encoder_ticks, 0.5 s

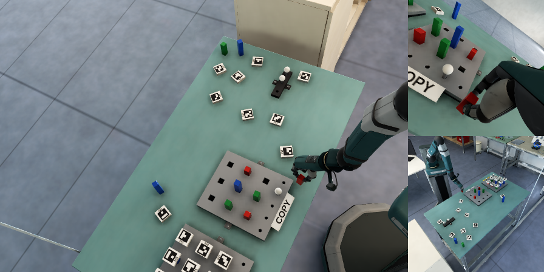R joints -36 38 136 -33 16, 394 275 80, -7 16 -99, 92 40 0, 8, tips 16 29 124, 16 60 125, 7 45 63. Torso joints 755. Base. Camera 109 660 1322, 45 -14 -88, -55 -82 -15
1636,2484,3598,1675,2229,8,16,29,124,16,60,125,7,45,63,755,0,0,2048

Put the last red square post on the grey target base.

1634,2482,3601,1673,2231,0,17,37,122,17,54,123,7,44,64,755,126,10,2156
